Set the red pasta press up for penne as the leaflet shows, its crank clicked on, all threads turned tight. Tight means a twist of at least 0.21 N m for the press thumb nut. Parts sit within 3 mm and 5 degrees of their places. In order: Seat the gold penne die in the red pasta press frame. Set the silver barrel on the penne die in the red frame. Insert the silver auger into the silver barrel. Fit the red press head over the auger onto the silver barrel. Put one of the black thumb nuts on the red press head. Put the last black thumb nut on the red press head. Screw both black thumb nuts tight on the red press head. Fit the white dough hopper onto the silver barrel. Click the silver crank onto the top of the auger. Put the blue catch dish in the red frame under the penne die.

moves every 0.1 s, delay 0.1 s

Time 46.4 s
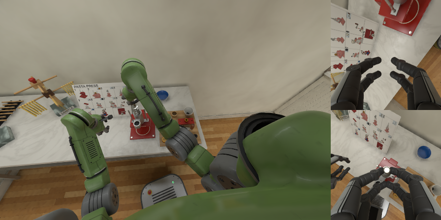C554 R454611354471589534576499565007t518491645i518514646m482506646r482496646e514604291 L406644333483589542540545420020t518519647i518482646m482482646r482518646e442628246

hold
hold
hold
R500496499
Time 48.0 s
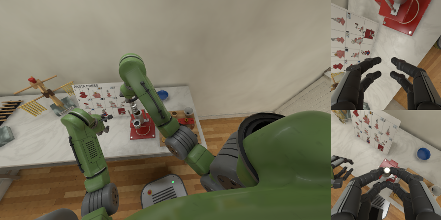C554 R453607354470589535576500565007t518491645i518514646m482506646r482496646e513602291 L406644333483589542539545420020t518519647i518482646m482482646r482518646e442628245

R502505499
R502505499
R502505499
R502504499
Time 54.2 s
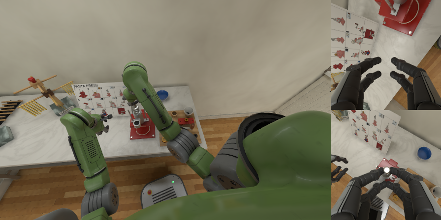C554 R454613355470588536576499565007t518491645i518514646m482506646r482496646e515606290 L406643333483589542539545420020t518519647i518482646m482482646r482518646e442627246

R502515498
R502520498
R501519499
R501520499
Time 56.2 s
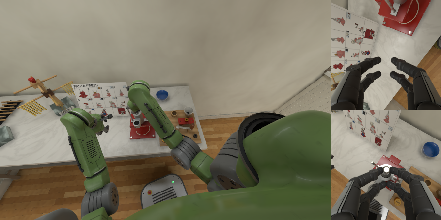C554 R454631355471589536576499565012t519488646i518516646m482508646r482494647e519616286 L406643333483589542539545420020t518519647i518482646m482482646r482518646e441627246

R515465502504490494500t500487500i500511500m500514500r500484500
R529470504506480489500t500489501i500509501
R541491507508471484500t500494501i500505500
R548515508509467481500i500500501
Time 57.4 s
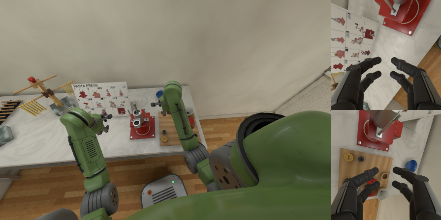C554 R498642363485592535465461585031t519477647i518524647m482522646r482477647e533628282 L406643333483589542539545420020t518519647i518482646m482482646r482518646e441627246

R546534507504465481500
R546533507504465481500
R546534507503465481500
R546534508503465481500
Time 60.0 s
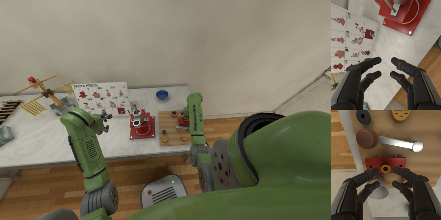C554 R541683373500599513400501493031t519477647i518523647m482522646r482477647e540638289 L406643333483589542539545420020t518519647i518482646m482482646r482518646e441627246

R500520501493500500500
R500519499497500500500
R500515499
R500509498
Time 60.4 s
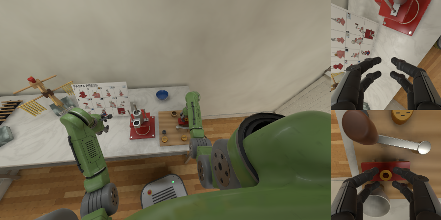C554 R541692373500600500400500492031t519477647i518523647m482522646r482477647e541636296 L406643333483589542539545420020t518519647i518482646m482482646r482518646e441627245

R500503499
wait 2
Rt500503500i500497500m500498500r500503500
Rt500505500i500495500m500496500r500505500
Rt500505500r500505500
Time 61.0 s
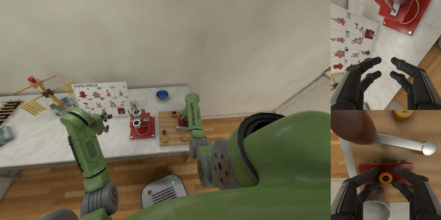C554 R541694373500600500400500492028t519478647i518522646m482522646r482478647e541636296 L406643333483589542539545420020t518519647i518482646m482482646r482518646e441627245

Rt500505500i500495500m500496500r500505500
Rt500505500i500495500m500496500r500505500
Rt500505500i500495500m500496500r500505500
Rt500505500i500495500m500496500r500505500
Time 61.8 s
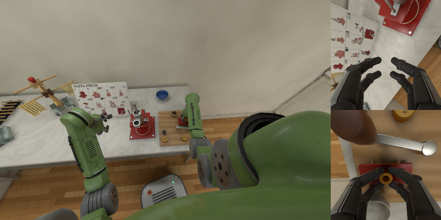C554 R541694373500600500400500492005t519490647i518512647m482513646r482489647e541636296 L406643333483589542539545420020t518519647i518482646m482482646r482518646e441627246

Rt500505500i500494500m500496501r500506500
Ri500494499m500495500
Rm500494499
Rt500503499m500496499r500505498
Rt500507497i500490496m500491496r500511495
Rt500511495i500484493m500486493r500516492
Rt499512494i500482491m500483492r500518491
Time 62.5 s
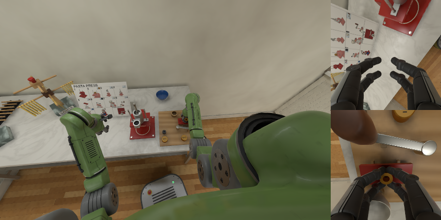C554 R541694373500600500400500492000t519495647i518508648m482509647r482494647e541636296 L406643333483589542539545420020t518519647i518482646m482482646r482518646e441627246

hold
hold
R500497499
R500488499
R500478499
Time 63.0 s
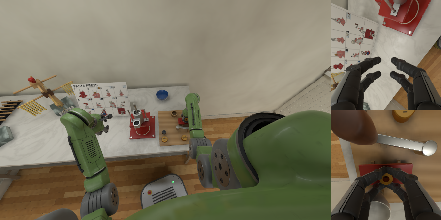C554 R541694373500600500400500493000t519497646i518506647m482506646r482495647e541636296 L406643333483589542539545420020t518519647i518482646m482482646r482518646e441627245

R499474499
R499475499
R500483500
hold
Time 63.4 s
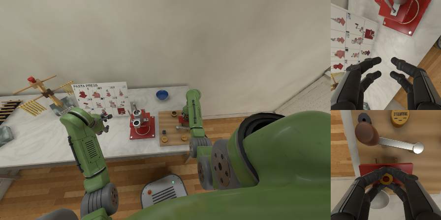C554 R541684373500600501400500493000t519497646i518506647m482506646r482495647e540635297 L406643333483589542539545420020t518519647i518482646m482482646r482518646e441627245

hold
hold
R493486498
R484473497
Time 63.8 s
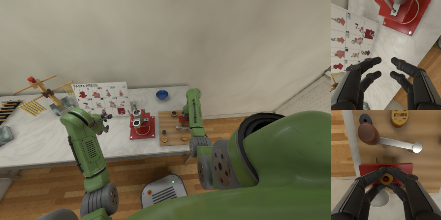C554 R540683373500600500400500493000t519497646i518506647m482506646r482495647e540634297 L406643333483589541539545420020t518519647i518482646m482482646r482518646e441627245

R473461497
R464457497
R459455497
R458456497
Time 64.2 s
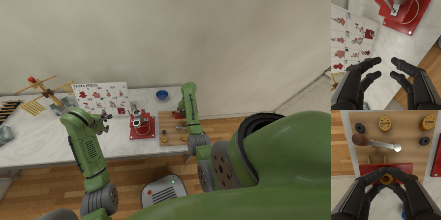C554 R529669373500600501400500493000t519497646i518506647m482506646r482495647e537630298 L406643333483589541539545420020t518519647i518482646m482482646r482518646e441627245

R457456497
R457457496
R457457496
R458457496501499501500
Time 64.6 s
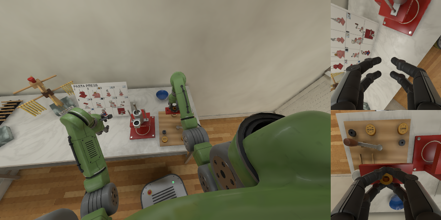C554 R512652372500600500400500493000t519497646i518506647m482506646r482495647e531618301 L406643333483589541539545420020t518519647i518482646m482482646r482518646e441627245

R458456496
R458456496
R458456496
R458457496
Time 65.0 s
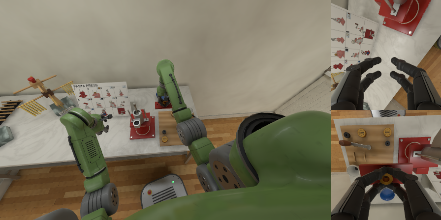C554 R495635371500600501400500492000t519497646i518506647m482506646r482495647e524603303 L406643333483589542539545420020t518519647i518482646m482482646r482518646e441627245

R458457496
R458458496
R457460496
R455464496e475461508 Le500501501
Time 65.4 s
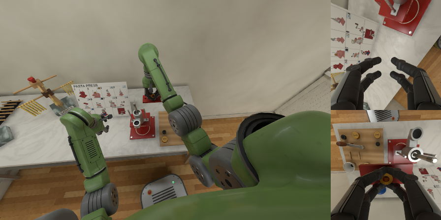C554 R477618369500600501400500492000t519497646i518506647m482506646r482495647e516586306 L406643333483589541539545420020t518519647i518482646m482482646r482518646e442627245

R450478496501500500500
R447492496
R455503496
R468505497
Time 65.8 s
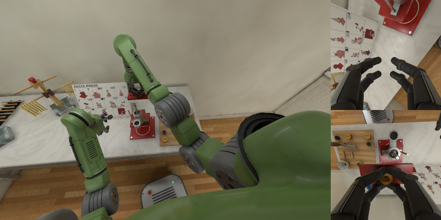C554 R457612368501600501400501492000t519497646i518506647m482506646r482495647e504575310 L406644333483589542539545420020t518519647i518482646m482482646r482518646e442628245

R484504497
R496501498
hold
hold
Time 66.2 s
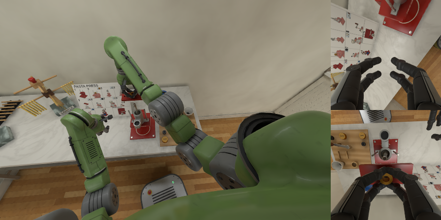C554 R451614367500600502400501492000t519497646i518506647m482506646r482495647e499575311 L406644332483589542540545420020t518519647i518482646m482482646r482518646e442628245

hold
hold
hold
R502499499
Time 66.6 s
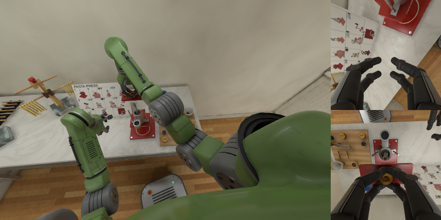C554 R451614367500600502400500492000t519497646i518506647m482506646r482495647e499576311 L406644333483589542539545420020t518519647i518482646m482482646r482518646e442628245

hold
hold
R502498499
hold
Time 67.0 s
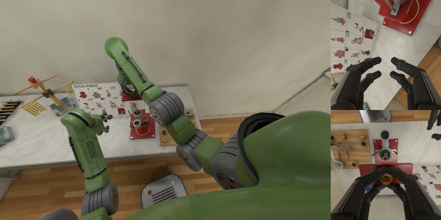C554 R451614368500600502400500492000t519497646i518506647m482506646r482495647e499576311 L406644333483589542539545420020t518519647i518482646m482482646r482518646e442628245

R502499494
R503500484
R504501477
R504500476
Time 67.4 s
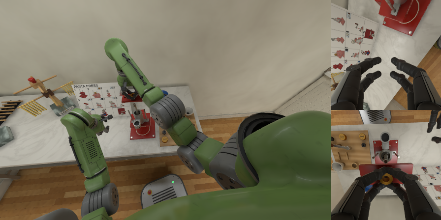C554 R452614363500600502400500492000t519497646i518506647m482506646r482495647e501577307 L406644332483589541540545420020t518519647i518482646m482482646r482518646e442628245

R503501481499500500500
R502504490
R501506497
R501506501
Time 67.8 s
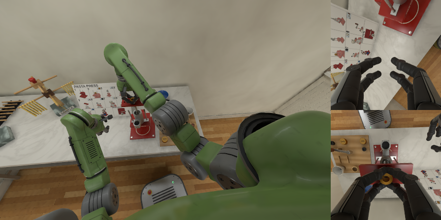C554 R452616358500600501400500492000t519497646i518506647m482506646r482495647e502579305 L406644333483589542539545420020t518519647i518482646m482482646r482518646e442628246

R501506500
R502506499
R502504498
hold
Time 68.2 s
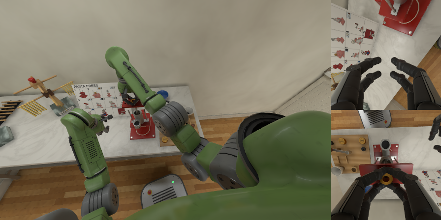C554 R452619358500600501400500492000t519497646i518506647m482506646r482495647e503581304 L406644333483589542539545420020t518519647i518482646m482482646r482518646e442628245

R501499499
hold
hold
R501505499
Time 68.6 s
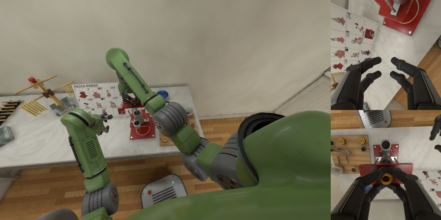C554 R452619358500600501400500492000t519497646i518506647m482506646r482495647e502581304 L406644333483589542540545420020t518519647i518482646m482482646r482518646e442628245

R501513498
R502518498e500518500
R502518498 Le500499501
R501517498
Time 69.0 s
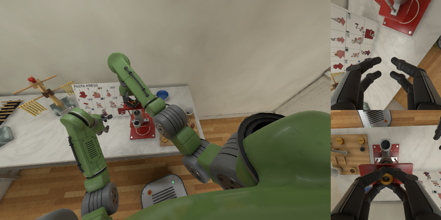C554 R452625358500600501400500492000t519497646i518506647m482506646r482495647e503586304 L406642333483589542539545420020t518519647i518482646m482482646r482518646e442627246

R501513499
R501511499
R501507499
R501506499
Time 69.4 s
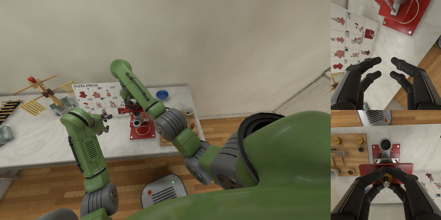C554 R452630358500600501400500492000t519497646i518506647m482506646r482495647e503589304 L406643333483589541540545420020t518519647i518482646m482482646r482518646e442627245

R502506499
R502506499
R501505498
Re500500501
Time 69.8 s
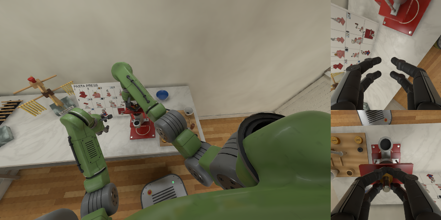C554 R452633358500600501400500492000t519497646i518506647m482506646r482495647e503592303 L406643333483589542540545420020t518519647i518482646m482482646r482518646e442627245

R501500499
hold
hold
hold
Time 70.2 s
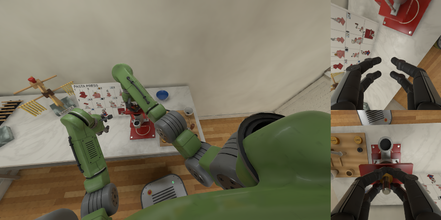C554 R452635358500600501400500492000t519497646i518506647m482506646r482495647e503592303 L406643333483589542540545420020t518519647i518482646m482482646r482518646e442627245

hold
hold
R501497498
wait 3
R501506499
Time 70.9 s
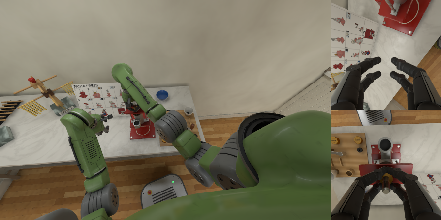C554 R452634358500600501400500492000t519497646i518506647m482506646r482495647e503592303 L406643333483589542540545420020t518519647i518482646m482482646r482518646e442627245

R501513499
R502515499
R502510499
R502505499
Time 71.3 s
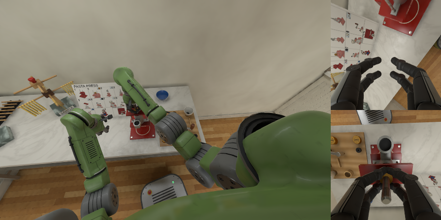C554 R452639358500600501400500492000t519497646i518506646m482506646r482495647e504595303 L406643333483589542540545420020t518519647i518482646m482482646r482518646e442627245

R501501499
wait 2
Rt499506497i500487494m500489495r500513494
Rt499495499i500499497m500501498r500500497
R501498499t499483501i500513500m500513501r500486500
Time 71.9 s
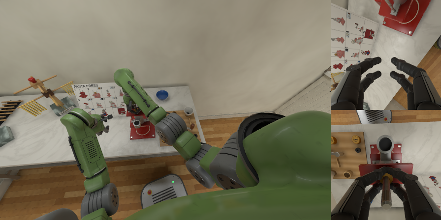C554 R452640358500600501400500492000t520497646i518506646m482506646r482495647e504596303 L406643333483589542540545420020t518519647i518482646m482482646r482518646e442627245

R501496499t499480501i500518500m500517501r500481500
R501485499t499480501i500519501m500519501r500480501
R502473499t500491500m500511500r500488500
R502459499t500498500i500504500m500504500r500496500
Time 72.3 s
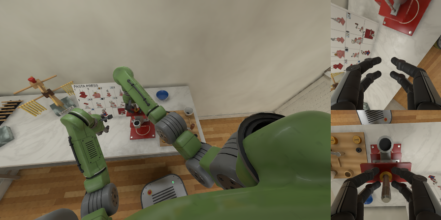C554 R452637358500600501400500492031t518476647i518523646m482523647r482477647e503595303 L406643333483589542539545420020t518519647i518482646m482482646r482518646e442627245

R503452498501500500500
R512456495504500502500m500499500
R522467492508500504500i500499500r500501500
R532487490511500506500i500499500
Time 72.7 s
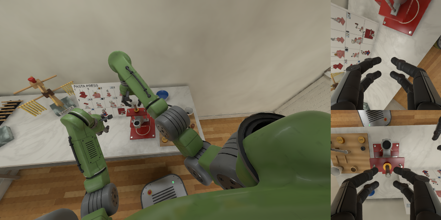C554 R456618357497600507400497492033t519476647i518525646m482525646r482475646e508584300 L406644333483589541540545420020t518519647i518482646m482482646r482518646e442627245

R538504489513500507500
R539522488513500507500
R537535489512500506500
R534544489511500506500
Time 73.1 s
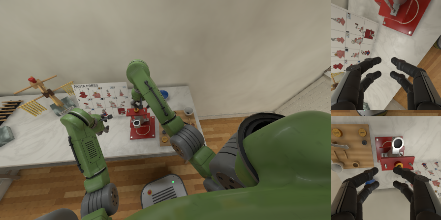C554 R468622354488596523401490490032t519476647i518524646m482525646r482476646e517597291 L406643333483589542539545420020t518519647i518482646m482482646r482518646e441627246

R532545490511500506500
R531546490509500504500
R529546491506500502500
R525547492503500501500
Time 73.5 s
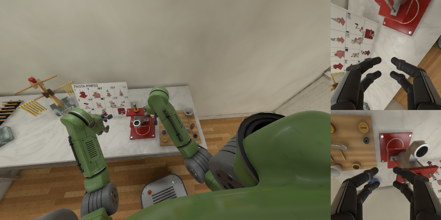C554 R481641351481591536402484488032t519476647i518524646m482524646r482476646e532617275 L406643333483589542539545420020t518519647i518482646m482482646r482518646e441627246

R521549494
R519550495
R519551494
R519550494
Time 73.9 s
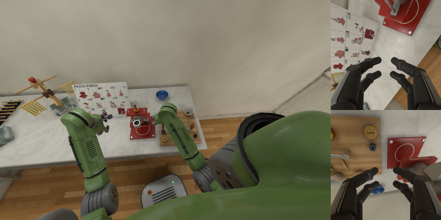C554 R489661349480591537402483488032t519476647i518524646m482524646r482476646e540626264 L406643333483589542539545420020t518519647i518482646m482482646r482518646e441627246

R519548494
R516540494
R512529495
R507516497
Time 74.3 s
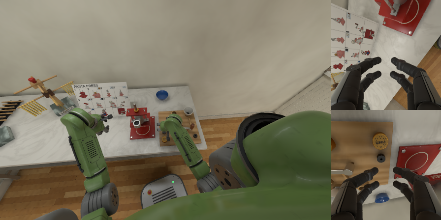C554 R496679347480591537402483488032t519476647i518524646m482524646r482476646e545631257 L406643333483589542539545420020t518519647i518482646m482482646r482518646e441627246

R503506499
hold
hold
hold
hold
